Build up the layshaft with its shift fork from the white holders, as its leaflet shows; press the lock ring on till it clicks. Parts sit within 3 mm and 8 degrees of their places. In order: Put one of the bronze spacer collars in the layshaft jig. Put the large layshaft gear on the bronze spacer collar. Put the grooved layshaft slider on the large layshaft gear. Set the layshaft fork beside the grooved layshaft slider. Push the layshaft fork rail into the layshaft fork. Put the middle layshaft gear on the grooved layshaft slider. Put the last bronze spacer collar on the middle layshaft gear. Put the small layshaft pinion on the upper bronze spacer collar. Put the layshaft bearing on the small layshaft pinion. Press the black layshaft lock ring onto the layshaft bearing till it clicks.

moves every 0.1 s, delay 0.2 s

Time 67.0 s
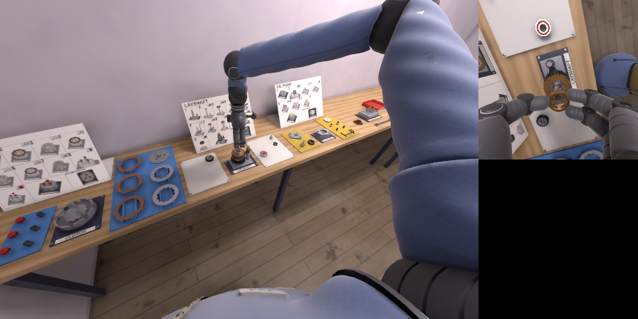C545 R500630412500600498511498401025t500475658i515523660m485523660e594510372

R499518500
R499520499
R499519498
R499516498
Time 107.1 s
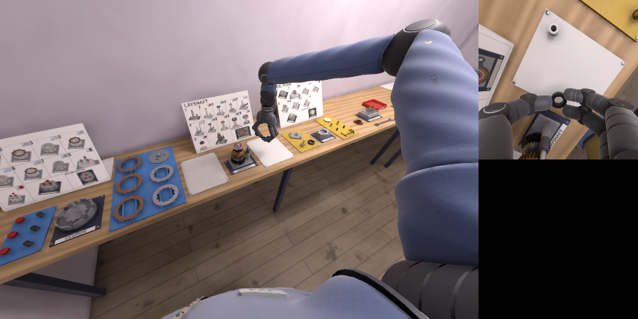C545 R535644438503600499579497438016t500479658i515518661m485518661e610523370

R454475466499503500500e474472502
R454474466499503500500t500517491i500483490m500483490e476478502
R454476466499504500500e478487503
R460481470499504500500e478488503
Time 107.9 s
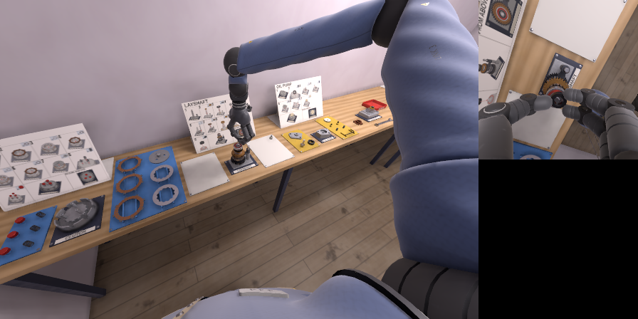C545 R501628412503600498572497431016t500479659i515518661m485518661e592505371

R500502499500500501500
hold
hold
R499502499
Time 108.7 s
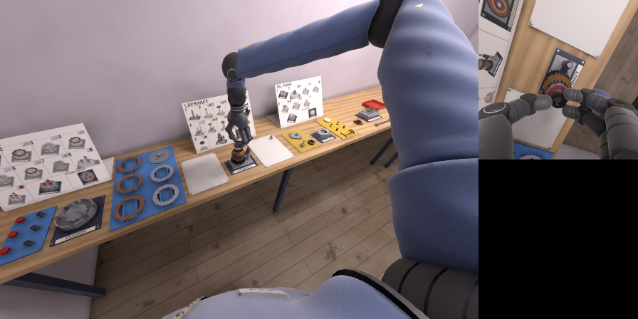C545 R500632412502600498572497431016t500479659i515518661m485518661e591507372

R500510499
R500513499
R500515499
R500515499t500518491i500484492m500484492
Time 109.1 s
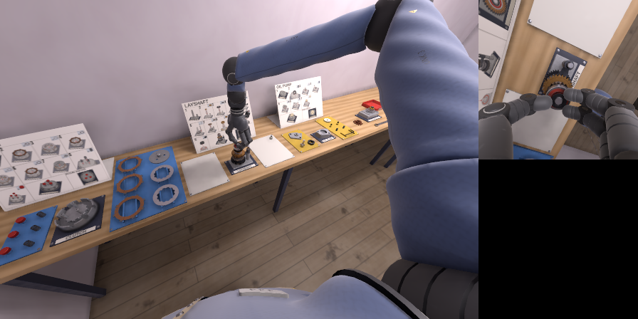C545 R500635413502600498572498431017t500478658i515518660m485518660e591510374

R500514499
R500509499
R500504499
R500499499
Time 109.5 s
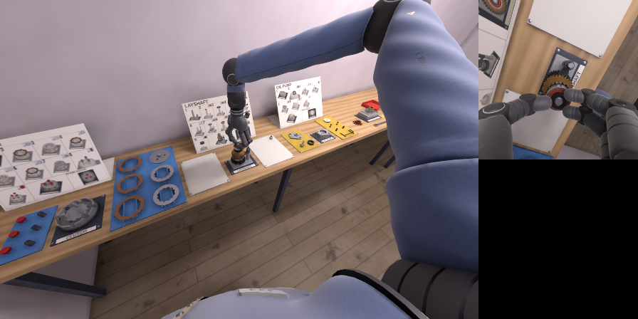C545 R500635413502600498572498431017t500478657i515518660m485518660e591510374

R500495498
R500494498
hold
hold
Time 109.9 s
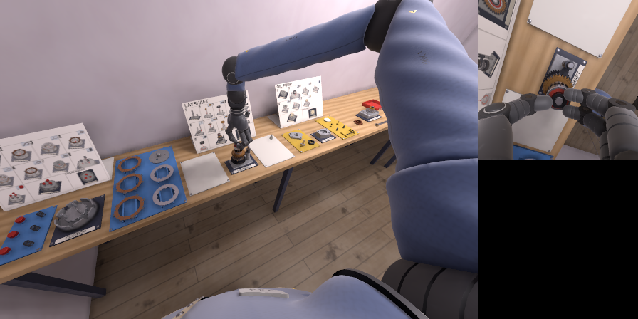C545 R500634412502600498572497431016t500479659i515518661m485518661e591509373

hold
R500496499t500513492i500488493m500487493
Rt500505498i500496498m500496498
Rt500499500i500501500m500501500
Rt500498500i500503500m500503500
Rt500496500i500504500m500504500
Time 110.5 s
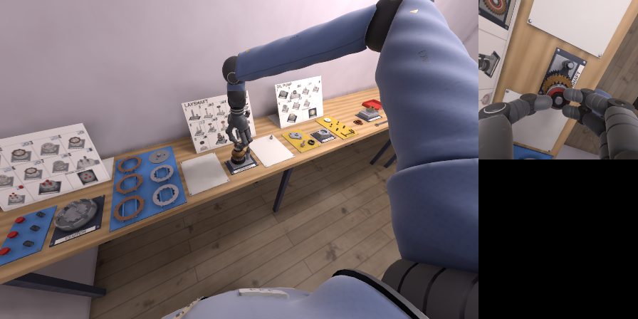C545 R500634412502600498572497431016t500479659i515518662m485518662e591509372

R499498499t500495500i500505500m500505500
Rt500494500i500508499m500508499
Rt500496500i500506499m500506499
Rt500498500i500504499m500504499
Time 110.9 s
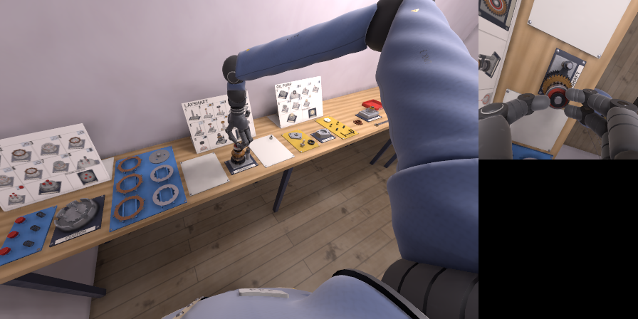C545 R500634412502600498572498431027t500473659i515523661m485523662e591509373

Rm500501499
R499494498t500495500i500506499m500506499e499496499
R499485498t500490505i500513508m500513508
R500473497t500487509m500512508
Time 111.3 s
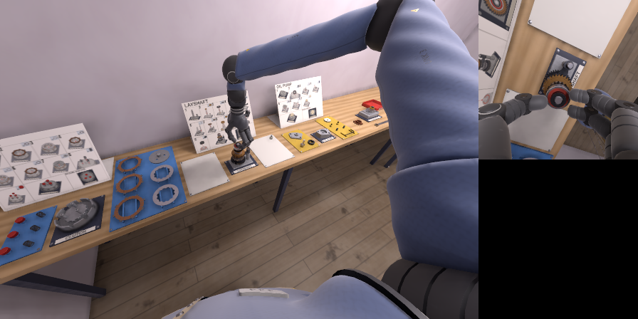C545 R500634412502600498572497431033t500471659i515527661m485527660e591509373

R502463493i500509507m500509507
R506459487
R509461478t500497502
R510467476t500500499e515477484
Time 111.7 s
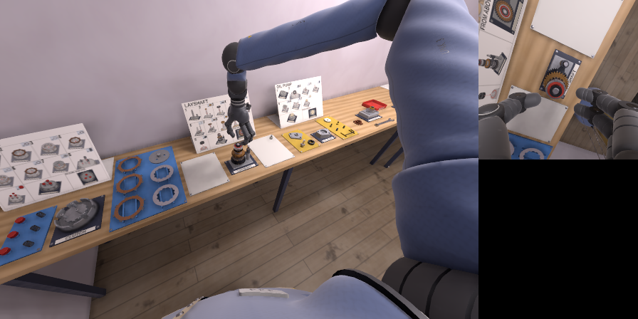C545 R501620409501600499572498431060t500458668i515540669m485540669e595501368

R509475479t500501499e508472483
R505483485t500501499e502476487
R501491492
hold
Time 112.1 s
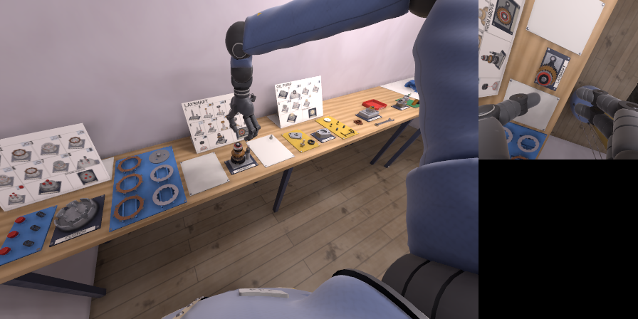C545 R505609402501600499572498431060t500458668i515540669m485540669e599492363

hold
hold
hold
hold
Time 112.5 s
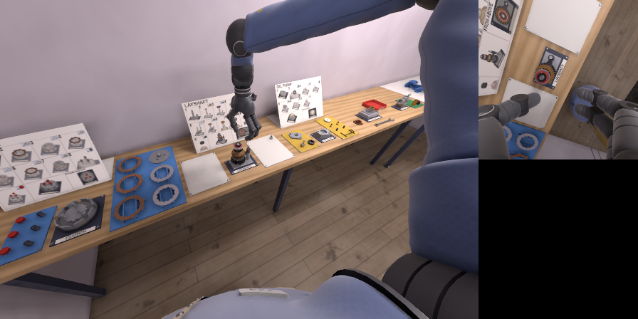C545 R505609401502600498572498431060t500458668i515540669m485540669e599489361

hold
hold
hold
hold
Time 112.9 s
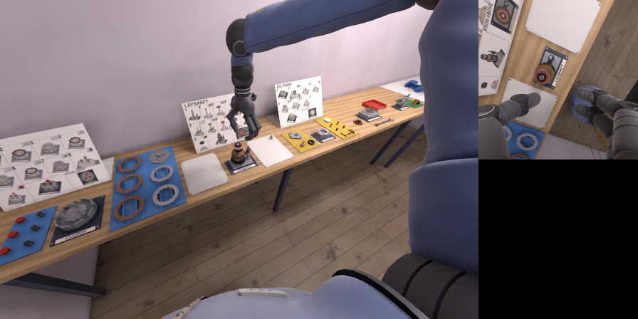C545 R505609401502600498572498431060t500458668i515540669m485540669e599489361

hold
hold
hold
hold
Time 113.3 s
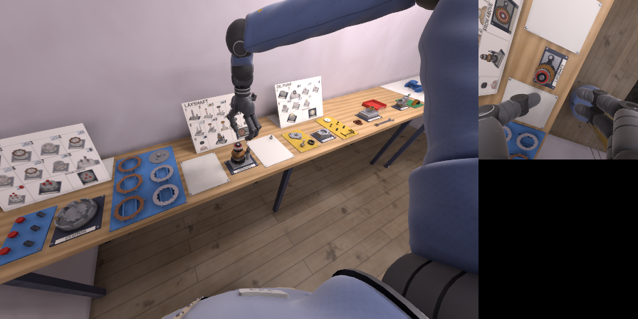C545 R505609401502600498572498431060t500458668i515540669m485540669e599489361

done
